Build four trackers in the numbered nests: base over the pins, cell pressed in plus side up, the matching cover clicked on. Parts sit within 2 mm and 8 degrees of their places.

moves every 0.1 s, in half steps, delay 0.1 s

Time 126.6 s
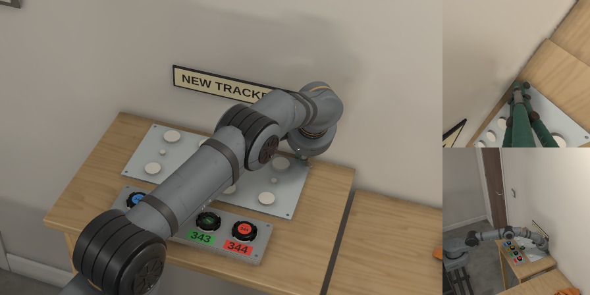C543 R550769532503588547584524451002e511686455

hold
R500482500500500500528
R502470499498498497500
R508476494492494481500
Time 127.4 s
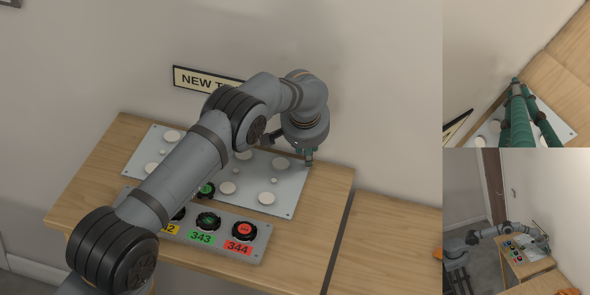C543 R552765530523590538590495458030e501676460

R513504494485492474500
R508504497493496486500
hold
R499500498499500498500
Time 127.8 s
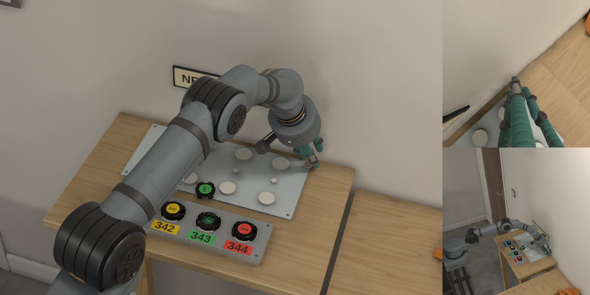C543 R554765529535588532590478464030e497676462

R500500500
hold
hold
R500500500500500500482
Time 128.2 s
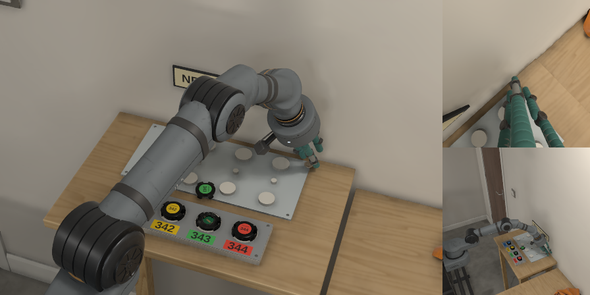C543 R554765529535588531590477464030e497676462

hold
hold
hold
hold
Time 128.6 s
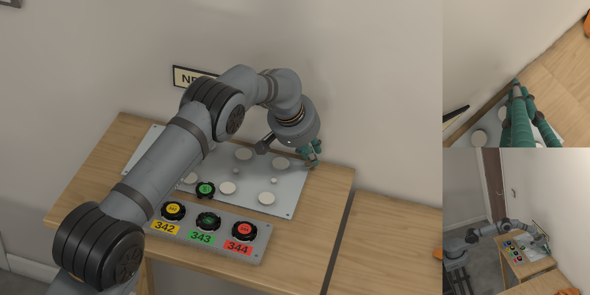C543 R554765529535588531590477464015e497676462

hold
R501500502
R506504508500502500500
R511506512
R508510509
